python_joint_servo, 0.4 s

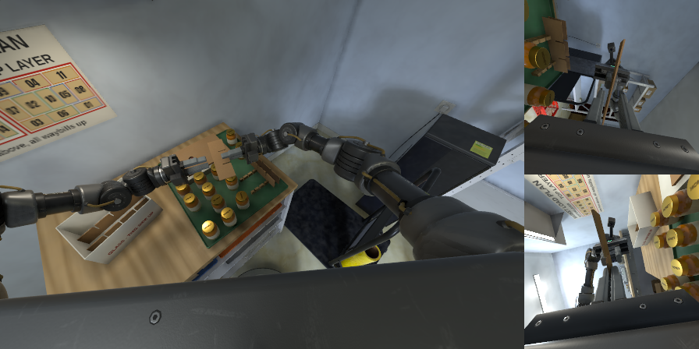R joints 62 9 -76 54 -41 56 -56, 546 95 248, -31 95 0, 0 0 -100, 2. L joints 66 54 -113 99 29 30 -23, 523 167 249, 30 -95 0, 0 0 100, 25. Torso joints 823. Base. Head -5 55. Camera 121 -5 728, 57 -5 -82, -8 -100 0
right.servo_j([1.074, 0.163, -1.323, 0.942, -0.709, 0.978, -0.983])
right.gripper.move(0.002)
left.servo_j([1.149, 0.946, -1.971, 1.736, 0.503, 0.516, -0.409])
left.gripper.move(0.025)
torso.move(0.823)
base.move(0.000, 0.000, 0.000)
head.move(-0.081, 0.959)

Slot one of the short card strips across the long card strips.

right.servo_j([1.074, 0.163, -1.322, 0.945, -0.710, 0.975, -0.983])
right.gripper.move(0.000)
left.servo_j([1.152, 0.852, -1.942, 1.700, 0.472, 0.466, -0.404])
